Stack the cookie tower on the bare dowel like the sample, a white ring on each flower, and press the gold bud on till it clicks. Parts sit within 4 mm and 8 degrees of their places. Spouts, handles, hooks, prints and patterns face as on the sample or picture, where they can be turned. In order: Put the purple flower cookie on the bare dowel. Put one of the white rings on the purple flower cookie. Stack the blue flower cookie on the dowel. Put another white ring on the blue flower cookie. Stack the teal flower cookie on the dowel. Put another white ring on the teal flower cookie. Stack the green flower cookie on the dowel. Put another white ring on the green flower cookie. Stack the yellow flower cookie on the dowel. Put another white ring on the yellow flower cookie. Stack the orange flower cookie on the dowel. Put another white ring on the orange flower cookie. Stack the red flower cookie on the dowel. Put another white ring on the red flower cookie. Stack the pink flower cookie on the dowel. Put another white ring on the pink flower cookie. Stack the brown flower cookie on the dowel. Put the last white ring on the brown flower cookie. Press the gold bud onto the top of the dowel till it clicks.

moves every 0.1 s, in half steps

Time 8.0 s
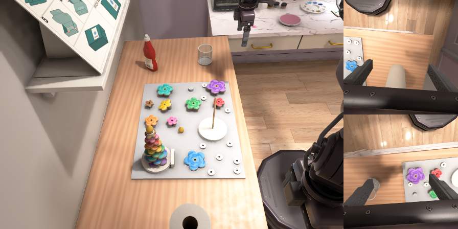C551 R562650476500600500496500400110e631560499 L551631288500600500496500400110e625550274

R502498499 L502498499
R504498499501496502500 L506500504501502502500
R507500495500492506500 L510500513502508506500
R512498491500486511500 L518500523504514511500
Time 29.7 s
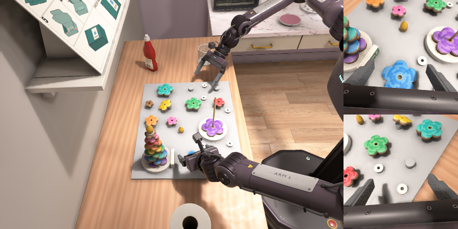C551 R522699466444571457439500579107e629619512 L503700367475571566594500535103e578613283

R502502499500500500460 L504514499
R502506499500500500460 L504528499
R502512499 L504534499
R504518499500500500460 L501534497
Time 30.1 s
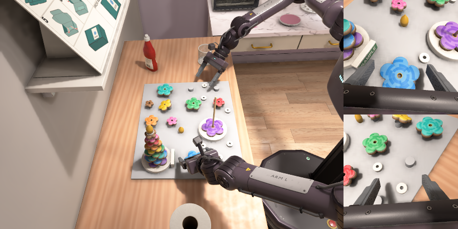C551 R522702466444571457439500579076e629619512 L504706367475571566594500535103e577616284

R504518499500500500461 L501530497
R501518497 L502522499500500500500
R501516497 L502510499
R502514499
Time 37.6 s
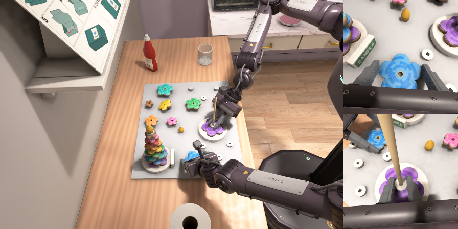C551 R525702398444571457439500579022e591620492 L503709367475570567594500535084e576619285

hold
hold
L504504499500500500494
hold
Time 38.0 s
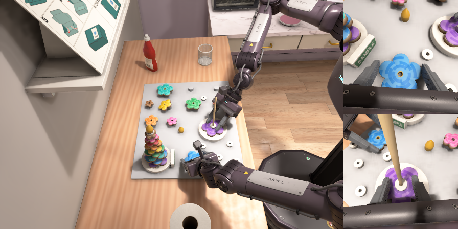C551 R525702398444571457439500579043e591620492 L503709367475570567594500535083e576619285

R503498503 L504500499
R513488512 L504486499497500499500
R522478524 L504464500
R522474550 L506430509500496500500
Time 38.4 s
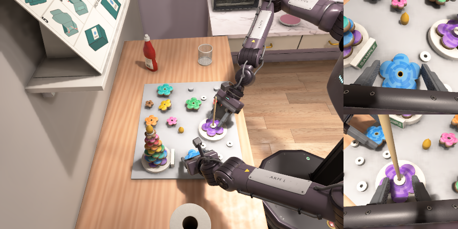C551 R527699402444571457439500579043e595618495 L504705367476571566594500535081e577617284

R513478572 L510410515500490500507
R497490591 L514402525500484500500
R482502602 L518406529500480500500
R473506605 L518406534500480500500e510458498
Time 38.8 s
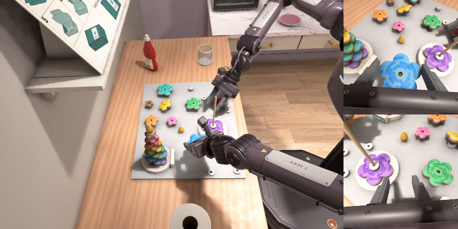C551 R525698423444571457439500579043e609618505 L507684373467571563588500547081e581608280

R474504603e540496519 L518406534500480500500e510452503
R478504590 L522406534500482500500
R482502576 L523408536500482500500
R489502554 L523414536500478500500
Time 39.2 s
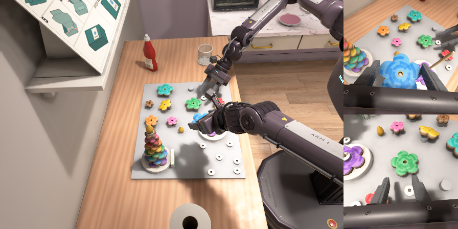C551 R520699442444571456439500579043e617618508 L511663381458571557580500560081e583598281

R492500533 L524424540500474500500
R497500514 L532452554500472500500
L541478566500474500500e475468563
L541496566501480502500e474474566
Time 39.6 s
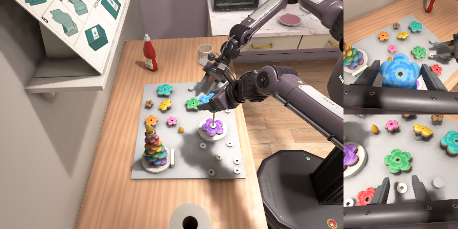C551 R519699445444571456439500579043e619618509 L518654394447571547567500574081e580590290

L535502555501486502500
L527504537502490499500
L519502521502494499500
L510500509
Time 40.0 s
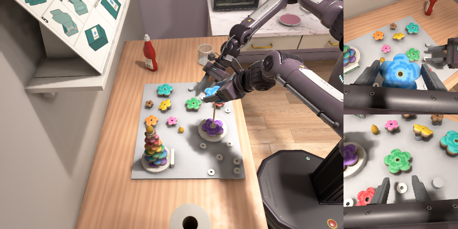C551 R519699445444571457439500579043e618618509 L523655402444570544562500579081e576587299

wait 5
R501498497
hold
hold
hold
R501512497 L501498497499500498500
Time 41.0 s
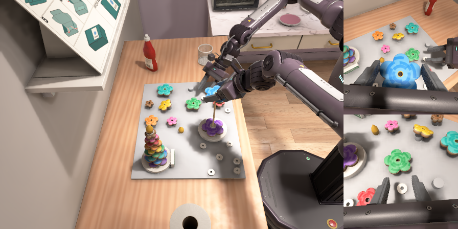C551 R519699445444571457439500579043e618618509 L523655402444570544562500579081e576587300

R501526497 L501496497498500494500
R502534499 L502496499498500494500
R502532499 L504498499498500494500
R502528499 L503498497496502489500
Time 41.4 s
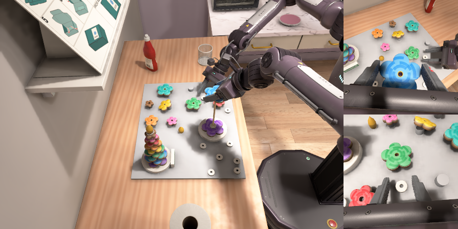C551 R519706445444571457439500579043e616620508 L523655402447573543562498579081e576586301

R503520497 L503498497493502483500
L503508497496502489500
R502502499 L501522497
L501546497
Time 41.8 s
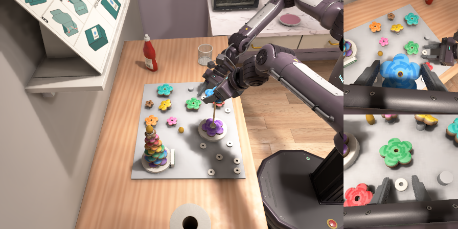C551 R519709445444571457439500579043e615621507 L522658402454579541563496578081e575587302

L502566499
L501584497e481536512
L501594497
L501596497
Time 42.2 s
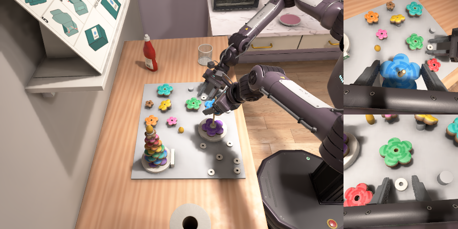C551 R519709445444571457439500579043e615621507 L523676402454579541563496578081e571595304

L500594496
L500582496
L501570497
L501548497e492522514
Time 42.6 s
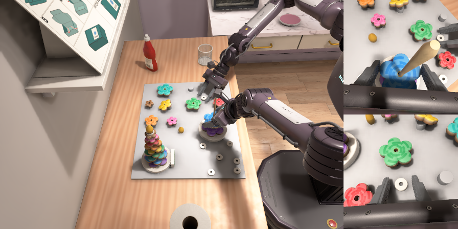C551 R519709445444571457439500579043e615621507 L523695402454578542563496578081e568606306

L501528497
L501510497
hold
hold
R501498497501500502477 L501500497500500500518
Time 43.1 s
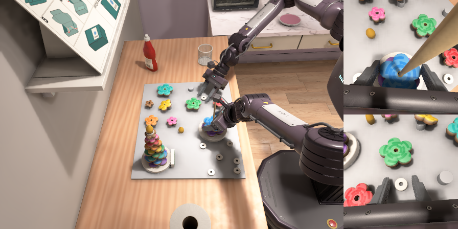C551 R519709445444571457439500579043e615621507 L523699402454578542563496578081e567607307

hold
hold
hold
hold
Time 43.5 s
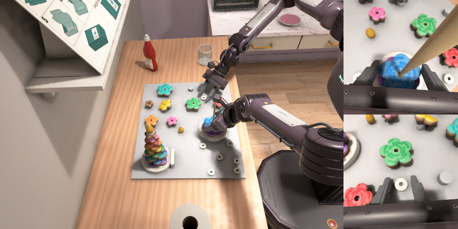C551 R519709445444570457439500579032e615621507 L523699402454578541563496578090e567607307

L501498497
hold
hold
R502494499500500500495 L504496499
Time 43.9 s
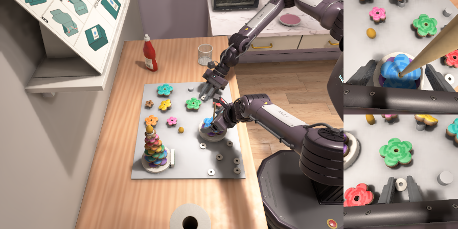C551 R519709445444570457439500579023e615621507 L522699401454578541563496578099e567607307

R501478497 L513488490
R502456495 L521480477
R505430481e508476503 L522476457e505496485
R507412463 L517480440501502504500e522488442
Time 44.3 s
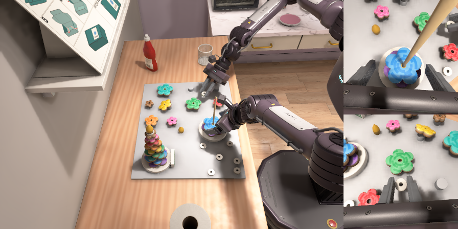C551 R519698442444570457439500579023e617618508 L526695395453578541563496578099e569605302

R507410446 L503492419504504505500e532496423
R509414434 L487504406504502505500
R508416428 L478510406503502507500e544526414
R507416431 L478512406503504507500e549538416
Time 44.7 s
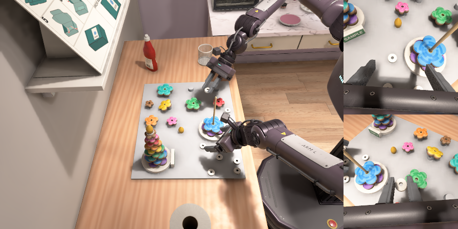C551 R521679428444570457439500579023e616612507 L523696375450575544565498576099e578606283

R508416432 L480514407503504507500e557540420
R511414429 L479512409503502507500e558540430
R510418427 L484508420502502506500e550524448
R509426425 L486506437501502504500e541518462
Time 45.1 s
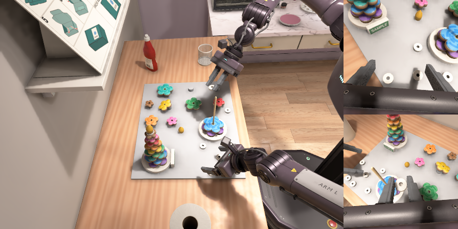C551 R523661412444570457439500579023e609604503 L519698356448572547566499575099e591613268

R509448425 L489504457501502504500e527520476
R508470432 L493504472e515516488
R506488450 L497500486
R505498468 L501498497
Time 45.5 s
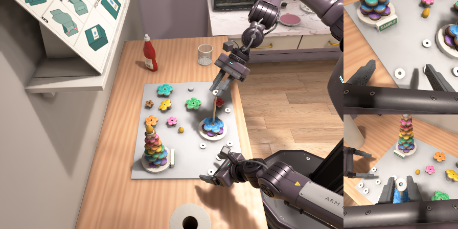C551 R524655399444571457439500579023e600598495 L518699351448571547567500574099e596616264

R505500485
hold
R503498501
hold
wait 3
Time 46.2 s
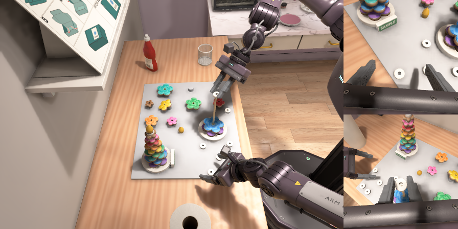C551 R525655398444570457439500579023e598597494 L518699351448571547567500574099e596616264

R501500504 L501498504
hold
hold
hold
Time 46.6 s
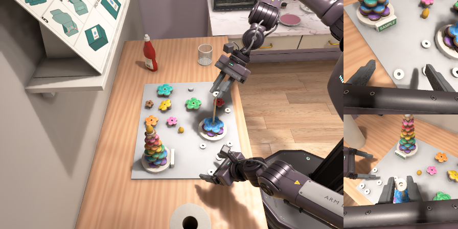C551 R525655398444570457439500579023e598598494 L518699352448571547567500574099e596616264

R502508499 L502498499500500500460
R502518499 L502498499500500500460
R503526501 L502498499500500500460
R503536501
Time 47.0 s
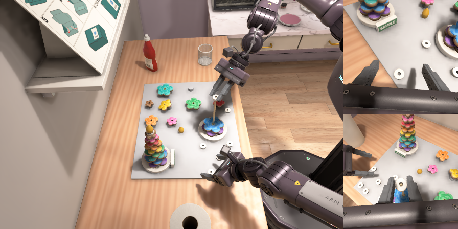C551 R524660398444571457439500579023e598599494 L518699351448571547567499574079e596616264

R503556501 L503498501501500502460
R503572501 L503500501501500502472
R503580501e486532497
R503582501e485534495
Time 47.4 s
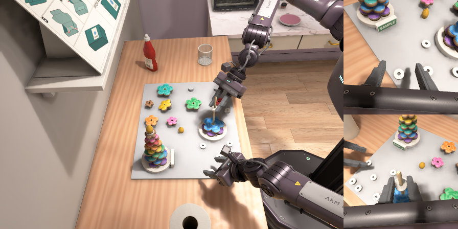C551 R524679398444571457439500579023e595607494 L518700351447570548567500574044e596617264

R503582501e484536493
R503578501
R503566501
R501552502500500500500
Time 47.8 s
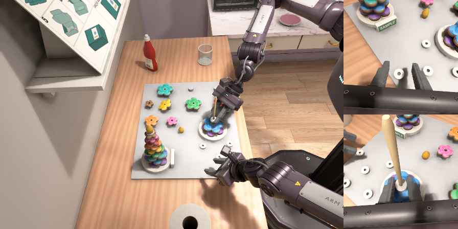C551 R524693398444571457439500579023e593613493 L518699351447570548567500574044e596617264

R502536499
R503522501
R503510501
hold
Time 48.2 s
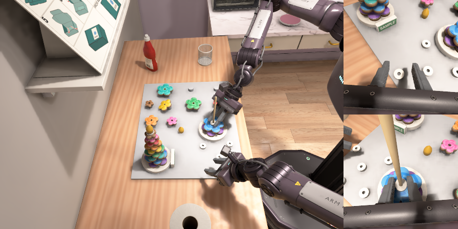C551 R524698398444571457439500579023e592616492 L518699351447570548567500574044e596617264

hold
R503500501500500500540
R503500501500500500540
R503500501500500500540
R503500501500500500540
R502500499500500500540
R500498500500500500540
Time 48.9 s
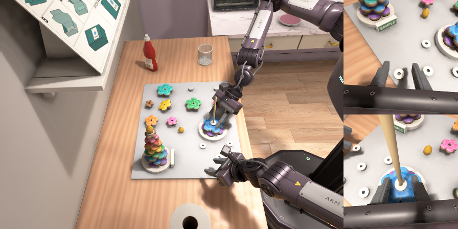C551 R525698398444570457439500579049e592616492 L518699351447570548567500574044e596617264

R502498499500500500540
R503498501500500500533
hold
hold
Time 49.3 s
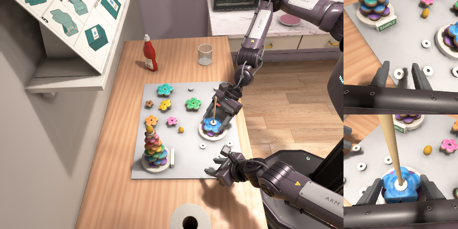C551 R525698398444571457439500579083e592616492 L518699351447570548567500574044e596617264

hold
hold
R503496501
R513486510
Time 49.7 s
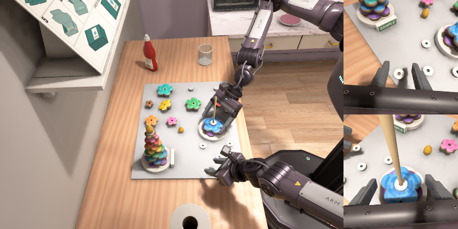C551 R525697398444571457439500579096e592616492 L518700351447570548567500574044e596617264

R520478524
R510476548500506500500
R493478569500512500500e540488530
R468488583500516500500e536492525
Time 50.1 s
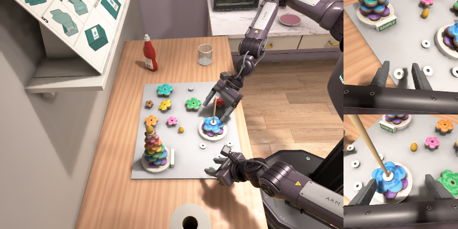C551 R525692410441571460444500583096e600614499 L518699351447570548567500574044e596617264

R449498589500518500500e524500516
R439504591500522500500e512504508
R434504588500524500500e503500501
R430504585500524500500 L502498499
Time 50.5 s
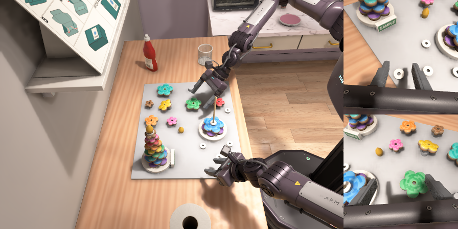C551 R510694430436571471458500591096e604614501 L518700352447570548567500574044e596617264

R426500581500522500500
R422502576500520500500
R419504573501520502500
R418502569501520502500
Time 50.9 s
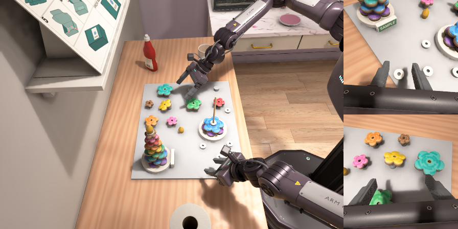C551 R492695447432571481473500596096e599615499 L518699351447570548567500574044e596617264

R420500564500518500500
R429502554502516499500
R440500545503514501500e460502464
R459500531501510502500
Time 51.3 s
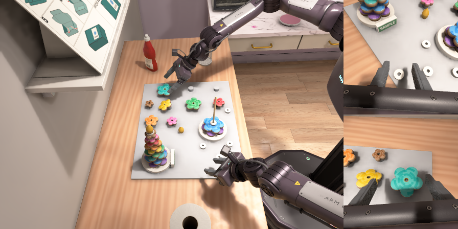C551 R476695458430571489484500599096e591616492 L518699351447570548567500574044e596617264

R476496520500506500500
R491498510500504500500
hold
hold
hold
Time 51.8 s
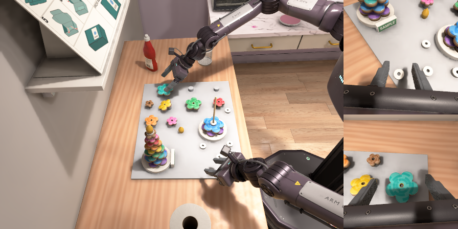C551 R474695460430571491487500599096e589617490 L518699351447570548567500574044e596617264

hold
hold
R502512499
R502526499
R504534499
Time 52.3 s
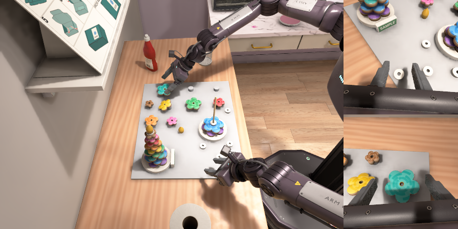C551 R474699460430571490486500599096e589618489 L518699351447570548567500574044e596617264

R503532501
R503528501
R502520499
R504510499
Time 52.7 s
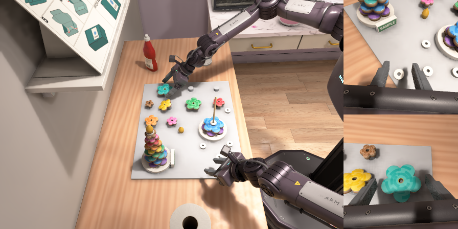C551 R474705460430571491486500599096e588622488 L518699351447570548567500574044e596617264

hold
hold
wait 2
R501498502500500500476
hold
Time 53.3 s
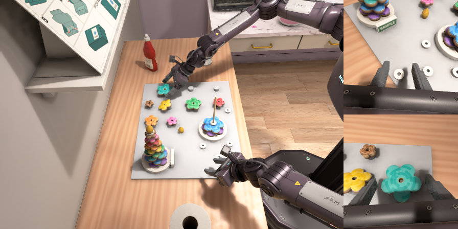C551 R474705460430571491487500599096e588622488 L518699351447570548567500574044e596617264

hold
R504498499
hold
hold
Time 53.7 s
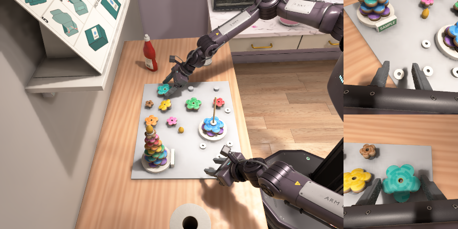C551 R474705460430571491486500599077e588622488 L518699351447570548567500574044e596617264

R502494499
R502478499
R505458496500500500494
R518436480500496500500
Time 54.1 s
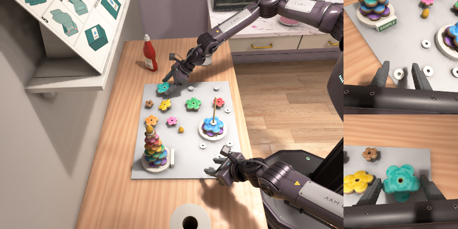C551 R474701459430571491486500599076e589620489 L518699352447570548567500574044e596617264

R533422463500492500500
R548424447500488500500
R556434435500484500500
R558438430500484500500e520470513
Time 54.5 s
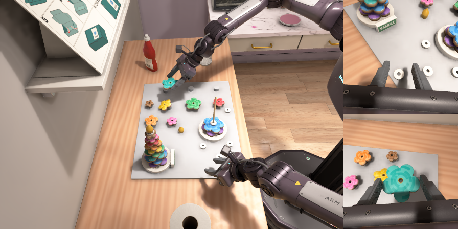C551 R484685449431571485478500598074e595612495 L518699351447570548567500574044e596617264

R558438428500484500500e516470509
R558440430500484500500e516474507
R560440429500484500500
R560438429499484498500
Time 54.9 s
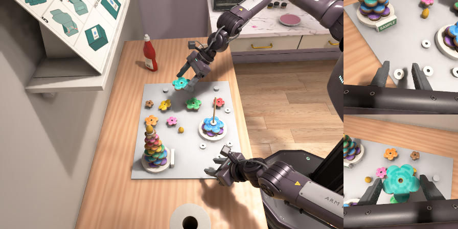C551 R497672433433571477467499594074e600606498 L518699351447570548567500574044e596617264

R558438430499484498500
R558440430500484500500
R562444428500484500500
R565456425500484500500
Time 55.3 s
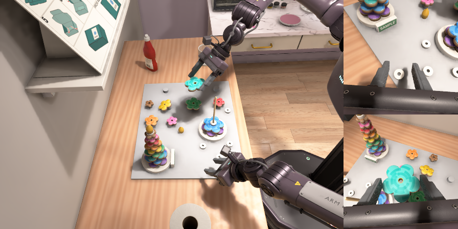C551 R510659418437571469455500589074e601601498 L518699351447570548567500574044e596617264

R566468422500484500500e490474485
R558484430500486500500
R550496442499488498500
R538502459499492498500
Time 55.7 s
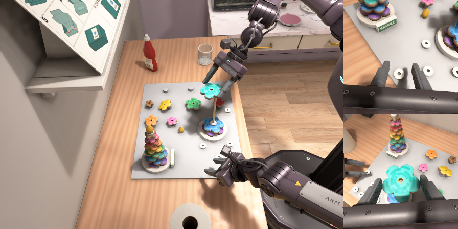C551 R523655402441571462446500584074e599597495 L518699351447570548567500574044e596617264

R523502476500496500500
R511500489
R506498498
hold
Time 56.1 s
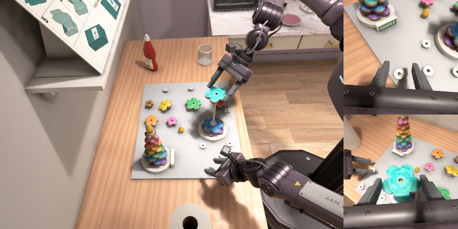C551 R526655399441571461445500583074e598597493 L518699351447570548567500574044e596617264

hold
R501508502 L502512499
R501520502 L502526499
R501536502 L502534499
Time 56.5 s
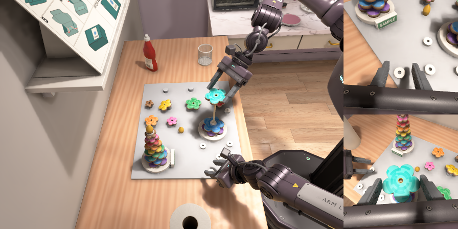C551 R526658399441571461445500583074e598598494 L518703351447570548567500574044e595618265

R503550501 L502534499
R503570501e490528502 L503528501
R503586501e487532499 L503520501498500501500
R503594501 L502512499
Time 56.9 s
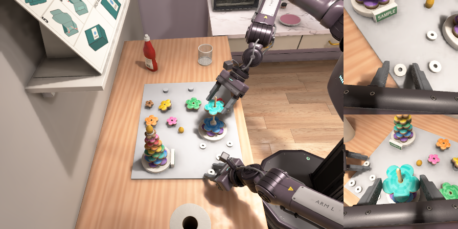C551 R526676399441571461445500583074e595604494 L518709351447571547567500574044e594620266

R503592501
R503580501
R503566501
R503546501
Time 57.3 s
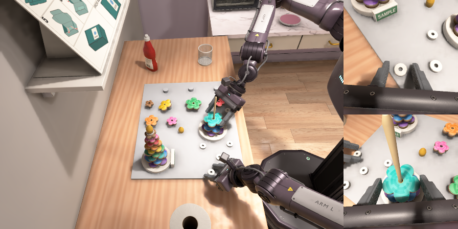C551 R526693399442571461445500583074e592613493 L518709351447571547567500574044e594621266

R503528501
R503512501
hold
hold
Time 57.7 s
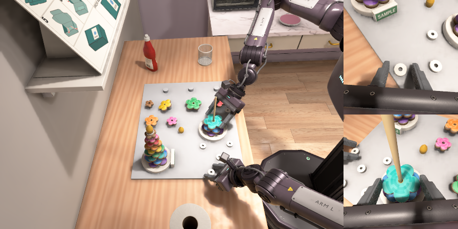C551 R526695399441571461445500583074e592615492 L518709351447571547567500574044e594621266

R503500501500498500517 L501498502500500500476
hold
L502498499
hold
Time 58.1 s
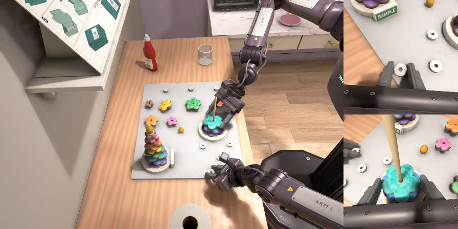C551 R526695399441571461444500583075e592615493 L518709351447571547567500574025e593621266

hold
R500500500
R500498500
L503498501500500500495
